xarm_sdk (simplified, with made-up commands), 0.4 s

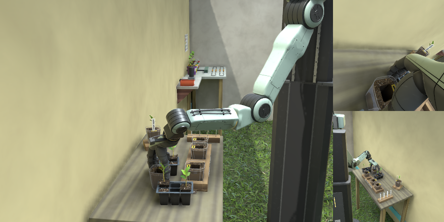R 508 -416 74, 0 0 -100, -52 -85 0, 97, tips 19 -2 149, 31 114 150, 8 114 150, -14 48 80. Base. Camera 1457 215 633, -82 -51 -27, -52 85 -3
arm.set_servo_cartesian([508.2, -415.6, 74.5, -180.0, -0.1, -31.3])
arm.set_gripper_position(712)
arm.move_thumb(19.4, -1.7, 148.9)
arm.move_index(30.9, 114.2, 150.1)
arm.move_middle(8.1, 113.7, 149.8)
arm.move_ring(-13.6, 48.5, 80.1)
base.move(0.0, 0.0, 0.0)

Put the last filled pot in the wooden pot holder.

arm.set_servo_cartesian([508.3, -415.7, 74.3, -180.0, -0.2, -31.3])
arm.set_gripper_position(686)
arm.move_thumb(19.4, 0.7, 148.9)
arm.move_index(30.9, 111.7, 150.1)
arm.move_middle(8.1, 110.2, 149.8)
arm.move_ring(-13.6, 49.2, 79.7)
